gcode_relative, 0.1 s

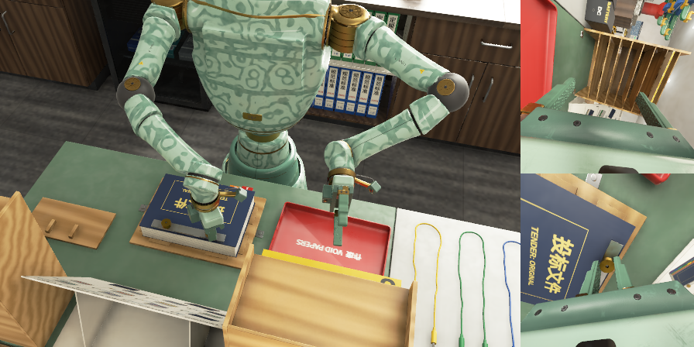R 551 -19 81, -1 0 -100, 81 58 -1, 25. L 544 303 171, 97 11 -21, 21 1 98, 110. Base. Camera 1249 269 1147, -65 -14 -75, -22 98 0

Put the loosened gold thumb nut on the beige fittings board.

T1 G91 G1 X0.0 Y0.0 Z0.0 A0.0 B0.0 C10.6 S0.3
